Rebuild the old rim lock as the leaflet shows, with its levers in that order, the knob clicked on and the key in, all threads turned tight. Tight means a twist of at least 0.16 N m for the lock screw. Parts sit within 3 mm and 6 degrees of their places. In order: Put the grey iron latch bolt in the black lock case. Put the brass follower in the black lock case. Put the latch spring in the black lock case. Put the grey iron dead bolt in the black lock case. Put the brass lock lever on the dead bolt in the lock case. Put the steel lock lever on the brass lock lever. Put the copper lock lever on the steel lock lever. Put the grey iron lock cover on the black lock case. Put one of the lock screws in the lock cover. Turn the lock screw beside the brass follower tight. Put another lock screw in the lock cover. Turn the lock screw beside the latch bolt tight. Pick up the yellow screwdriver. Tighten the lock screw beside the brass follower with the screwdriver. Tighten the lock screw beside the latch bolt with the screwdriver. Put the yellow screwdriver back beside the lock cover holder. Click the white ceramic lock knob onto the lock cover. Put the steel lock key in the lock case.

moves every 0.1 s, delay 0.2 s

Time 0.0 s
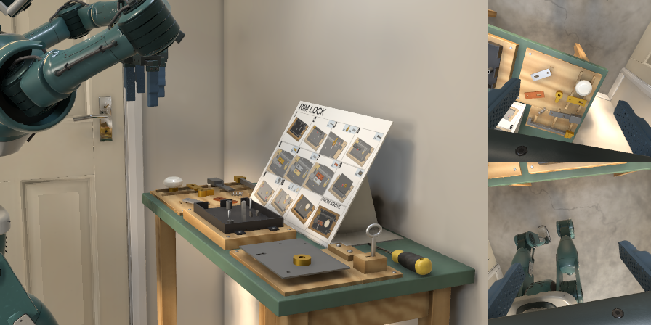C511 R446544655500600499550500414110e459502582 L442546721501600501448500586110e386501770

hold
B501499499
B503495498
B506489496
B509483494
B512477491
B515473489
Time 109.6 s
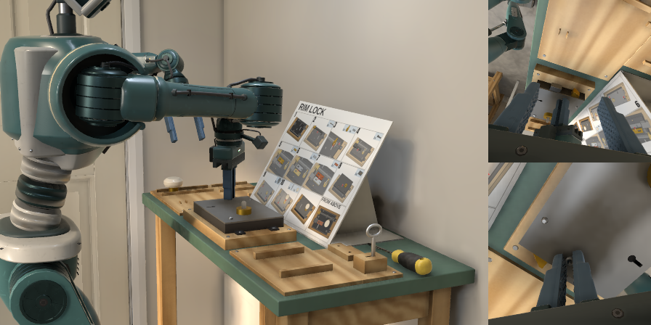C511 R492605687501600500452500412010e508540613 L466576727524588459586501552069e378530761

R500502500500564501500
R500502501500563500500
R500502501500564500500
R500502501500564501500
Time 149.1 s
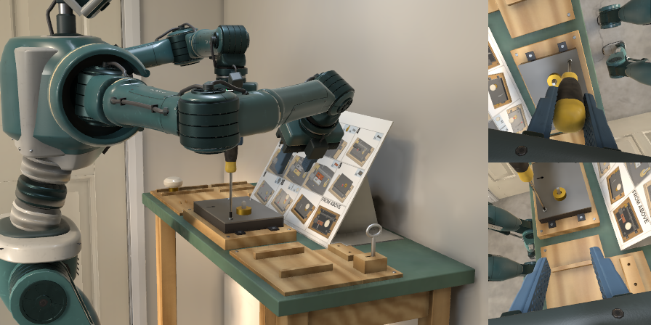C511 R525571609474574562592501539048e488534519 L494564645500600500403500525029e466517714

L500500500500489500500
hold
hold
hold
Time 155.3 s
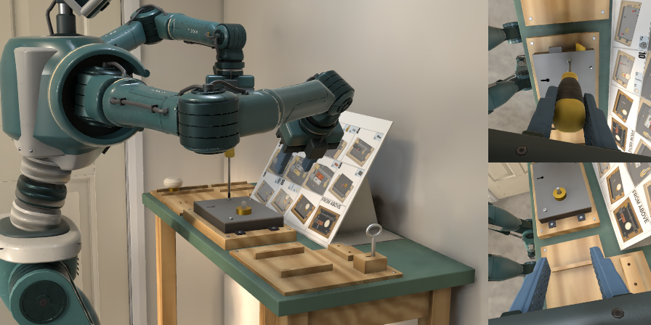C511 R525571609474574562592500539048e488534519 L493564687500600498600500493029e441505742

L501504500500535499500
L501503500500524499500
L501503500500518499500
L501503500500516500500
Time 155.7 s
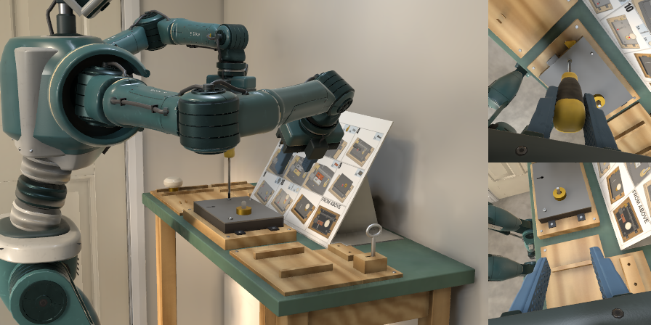C511 R525571609474574562592501539048e488534519 L493564687499600498581500441029e442508742

L501503500500516500500e500500500
L501503500500518499500
L501503500500529499500
L501503500500540499500
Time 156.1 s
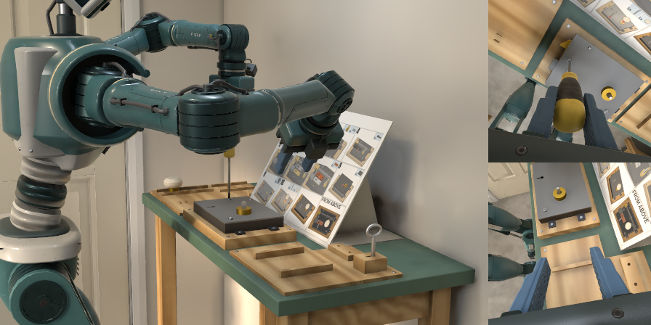C511 R525571609474574562592501539048e488534519 L493564687498600499565500424029e442508742

L501503500500546499500
L501503500499548499500
L501503499499548499500
L501503499499548499500
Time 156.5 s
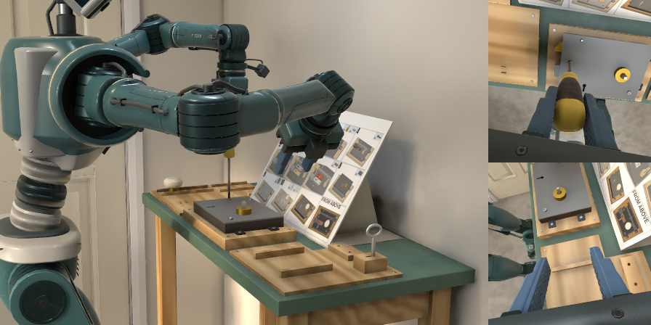C511 R525571609474574562592501539048e488534519 L493564686498600500514500401029e444512742

L501503499500548499500e502505500
L501503499499546499500
L501503499499535499500
L501503499499524499500
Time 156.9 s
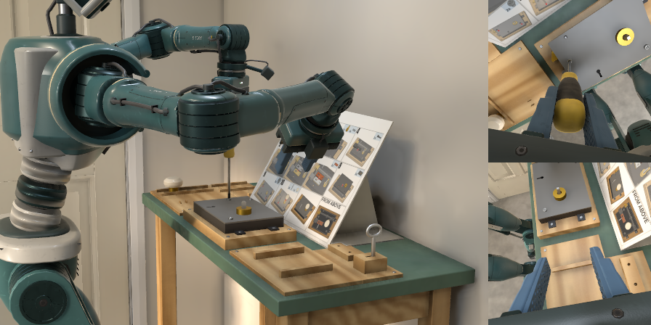C511 R525571609474574562592500539048e488534519 L493564686498600501449500414029e445514742

L501503499499518499500
L501503499499517499500
L501503499499516499500
L500503499499518499500
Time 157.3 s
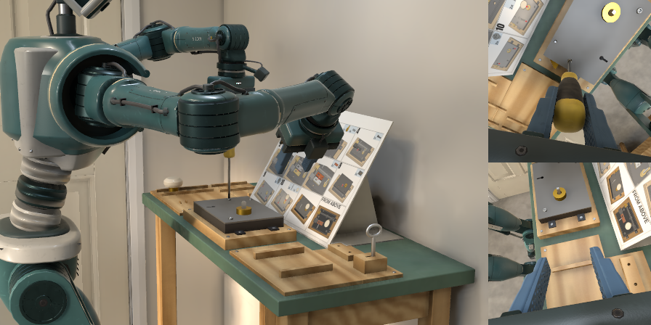C511 R525571609474574562592500539048e488534519 L493564686498600502423500436029e445515742

L500503499499529499500
L500503499499538499500
L500503499499533499500e499503502
L500503499499524500500
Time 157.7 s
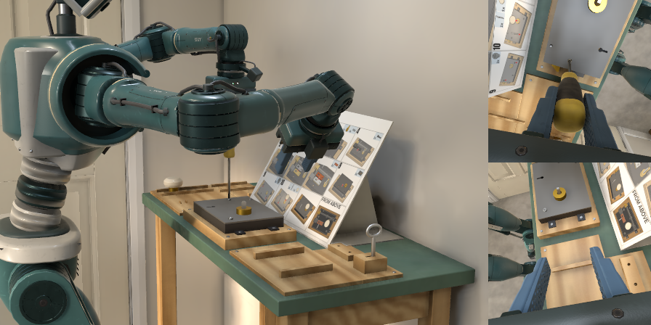C511 R525571609474574562592500539048e488534519 L493564686499600503406500466029e445516742

L501503499499518500500
L500500500500493500500
hold
hold
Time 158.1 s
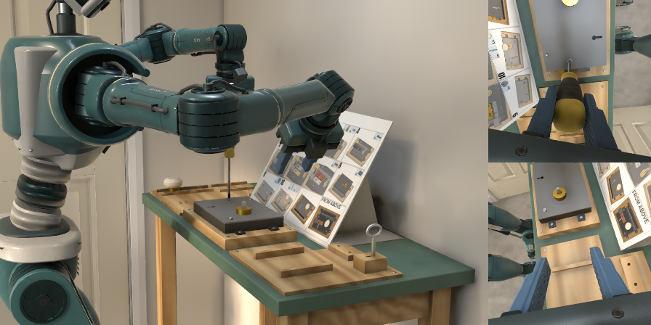C511 R525571609474574562592501539048e488534519 L492564686499600503400499496029e446516742

hold
hold
L500500500500513500500
L500501500500526500500
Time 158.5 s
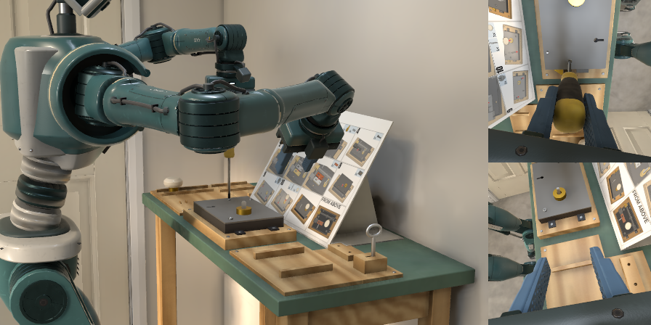C511 R525571609474574562592501539048e488534519 L492564686499600503401500484029e445516742

L500501500500532500500
L500501500500530500500
L500502501500520500500
hold
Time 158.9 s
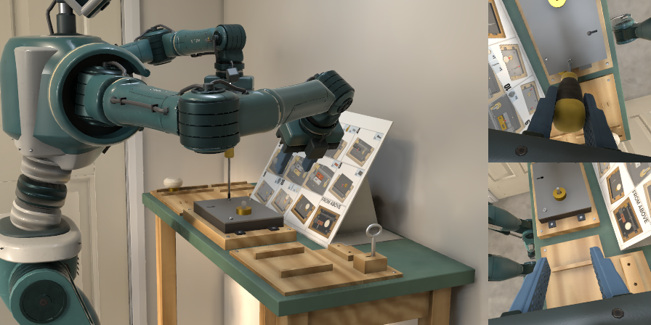C511 R525571609474574562592501539048e488534519 L492564686500600503402500522029e445518743

hold
hold
L501491498500496500500
L503482494499488499500
